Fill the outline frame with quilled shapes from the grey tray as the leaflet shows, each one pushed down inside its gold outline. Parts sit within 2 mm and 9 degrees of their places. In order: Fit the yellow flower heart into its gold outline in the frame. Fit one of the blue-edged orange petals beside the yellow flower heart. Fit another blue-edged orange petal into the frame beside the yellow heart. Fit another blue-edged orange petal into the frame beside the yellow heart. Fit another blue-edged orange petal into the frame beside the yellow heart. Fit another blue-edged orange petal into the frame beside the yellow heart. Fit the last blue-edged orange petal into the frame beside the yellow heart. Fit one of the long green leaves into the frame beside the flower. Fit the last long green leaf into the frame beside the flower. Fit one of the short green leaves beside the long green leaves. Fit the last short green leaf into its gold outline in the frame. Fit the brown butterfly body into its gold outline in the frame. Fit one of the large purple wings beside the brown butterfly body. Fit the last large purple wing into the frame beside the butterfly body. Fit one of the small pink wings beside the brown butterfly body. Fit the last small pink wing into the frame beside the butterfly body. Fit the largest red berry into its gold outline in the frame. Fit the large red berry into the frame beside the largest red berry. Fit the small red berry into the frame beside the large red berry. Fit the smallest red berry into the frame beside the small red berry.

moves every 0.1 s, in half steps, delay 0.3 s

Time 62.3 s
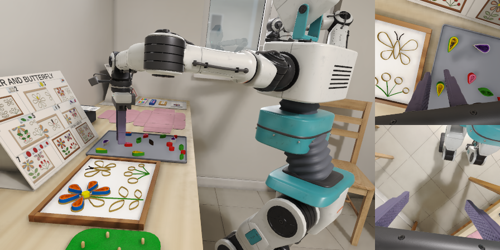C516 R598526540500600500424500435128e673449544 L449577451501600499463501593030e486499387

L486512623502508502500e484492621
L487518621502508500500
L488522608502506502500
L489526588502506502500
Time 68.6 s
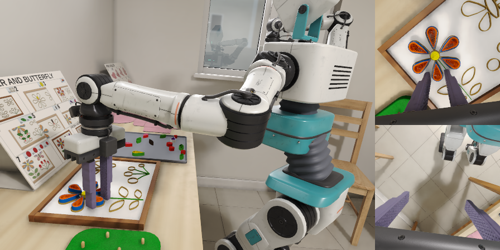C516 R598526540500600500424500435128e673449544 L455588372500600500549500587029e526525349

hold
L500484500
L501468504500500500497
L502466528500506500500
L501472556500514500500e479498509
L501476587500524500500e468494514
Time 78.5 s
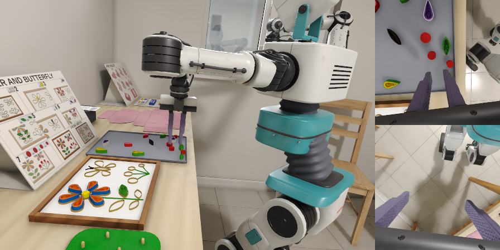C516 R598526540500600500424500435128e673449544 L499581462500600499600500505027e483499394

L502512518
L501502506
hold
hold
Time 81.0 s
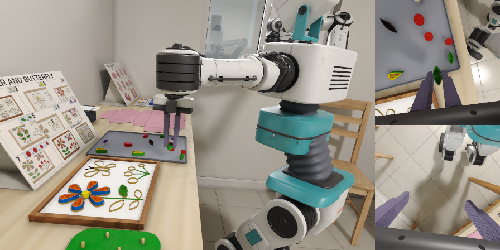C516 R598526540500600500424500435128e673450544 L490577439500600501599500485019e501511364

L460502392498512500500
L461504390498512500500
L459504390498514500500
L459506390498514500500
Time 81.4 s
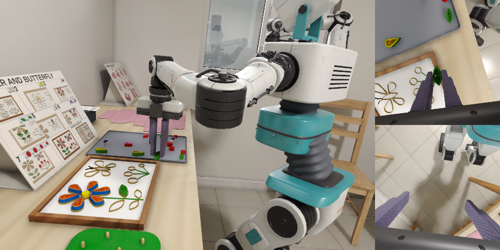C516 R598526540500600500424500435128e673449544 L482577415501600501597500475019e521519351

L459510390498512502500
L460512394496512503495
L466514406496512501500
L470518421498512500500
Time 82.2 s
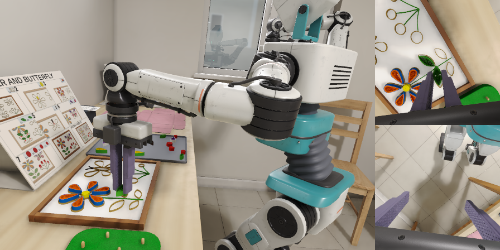C516 R598526540500600500424500435128e673449544 L467582373501600501591500458019e536519345

hold
hold
L498508498500502500500
L498516498500504500500
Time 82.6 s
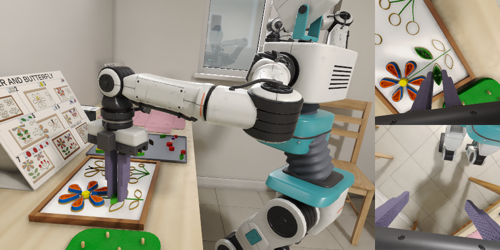C516 R598526540500600500424500435128e673449544 L466583371500600500590500457019e537519345

L500516500
L500514500
L500514500
L500512500
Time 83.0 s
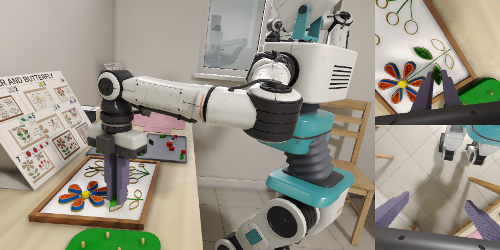C516 R598526540500600500424500435128e673449544 L466586371500600500589500455019e536519345

L500508500
hold
hold
L500504500500500500510
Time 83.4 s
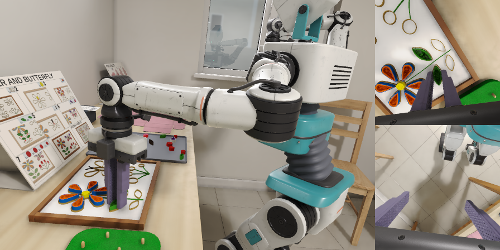C516 R598526540500600500424500435128e673449544 L466588371500600500590500455019e536519345

L500504500500500500508
hold
hold
hold
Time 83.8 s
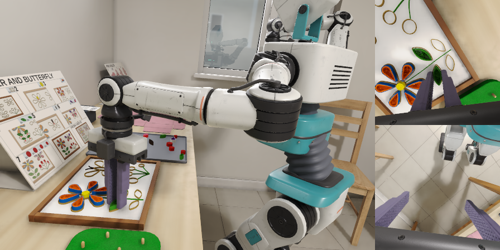C516 R598527540500600500424500435128e673449544 L466588371500600500590500455029e536519345

hold
L500484500
L501468504500502500495e498500500
L506466529e490502503
L508472559500504500500
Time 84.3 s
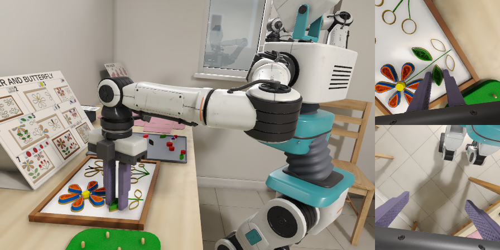C516 R598526540500600500424500435128e673449544 L466587371500600500590500455027e537519345

L510476591500508500500
L513480613500510498500e451494514
L514484621500510498500e438494522
L512488623502510500500e433486527
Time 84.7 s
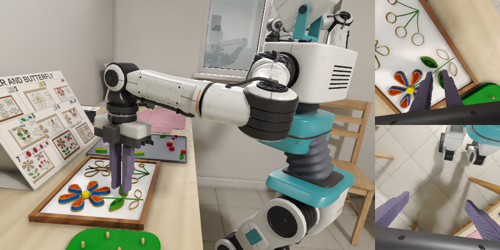C516 R598526540500600500424500435128e673449544 L468580384500600500588500452022e533518346

L514492623502512500500e422480538
L516494625502512500500e417476547
L514496625502510500500e415472558
L514498623502510500500
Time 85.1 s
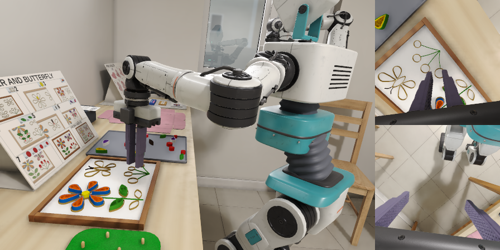C516 R598527540500600500424500435128e673449544 L471577411500600499583500445022e517515352

L512500623502512500500
L514502625502512500500
L514502625502510500500
L514506623502510500500
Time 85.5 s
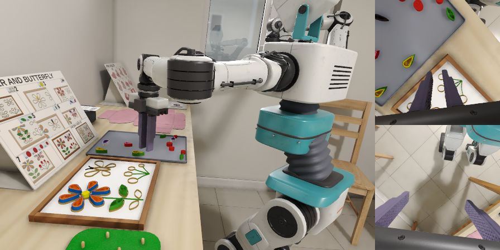C516 R598526540500600500424500435128e673449544 L474577438500600499579500438022e498508368

L512508623502510500500e449470616
L512510625504512499500e461472616
L510512626504512499500
L512516621502510500500
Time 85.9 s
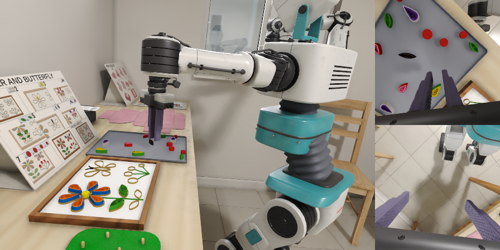C516 R598526540500600500424500435128e673449544 L478578466500600499573499432022e483501392

L510520608502510502500
L508524590502510502500
L504522564
L501520538502504500500
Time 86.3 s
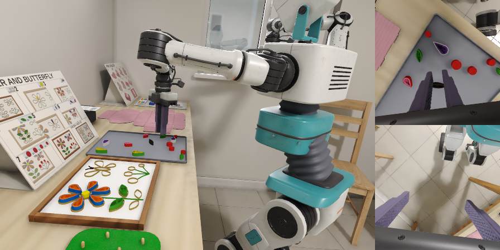C516 R598526540500600500424500435128e673449544 L481582492500600499567499426022e479498419

L498512518
L499504506
hold
hold
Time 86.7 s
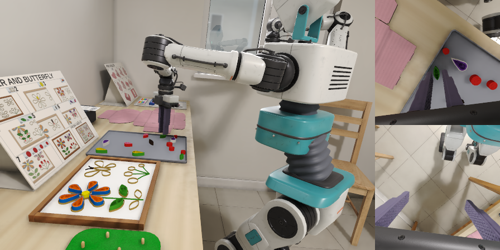C516 R598526540500600500424500435128e673450544 L482586502501600499565499424022e480500429

hold
hold
L500510498
L500520498500500500490
L500516498
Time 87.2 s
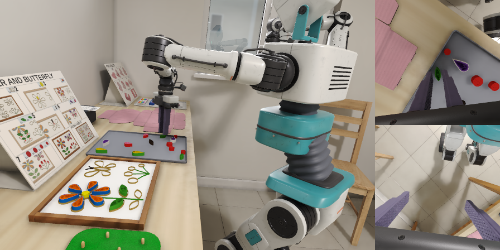C516 R598526540500600500424500435128e673450544 L482586502500600500565500424022e480500429

hold
hold
hold
hold
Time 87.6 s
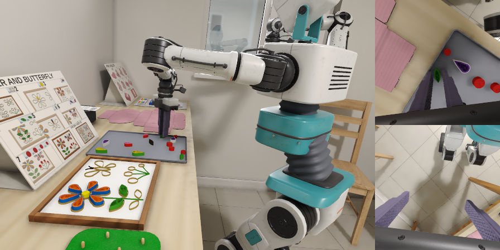C516 R598526540500600500424500435128e673450544 L482589501500600500565500424015e480502429

L500486500
L499472496
L498466472500496500500
L497468444500494500500
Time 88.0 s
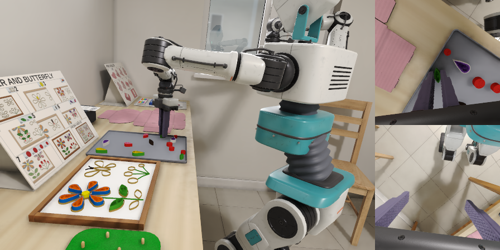C516 R598526540500600500424500435128e673450544 L482588501500600500565500424014e480501429

L495474412500490500500e500484407
L496478390500486500500
L497482381500486500500
L496488377498486498500
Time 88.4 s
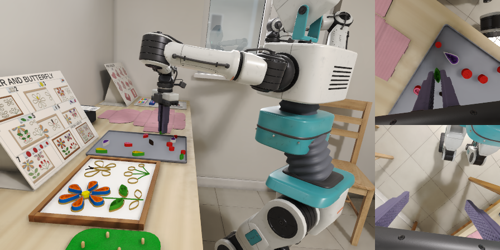C516 R598526540500600500424500435128e673450544 L481581489500600500568500427014e479498416

L494492378498486498500
L494494378498486498500
L494496378498484500500
L496498375498484500500
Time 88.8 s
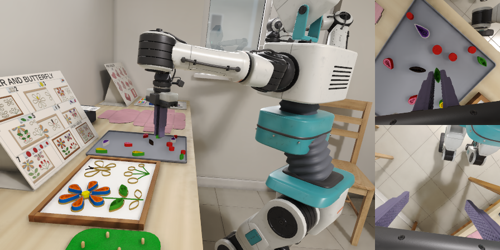C516 R598526540500600500424500435128e673450544 L480578463500600501576501435014e485501388

L494498376498486498500
L494500378498486498500
L494504378498486500500e595538427
L494504376496486501500e597540439
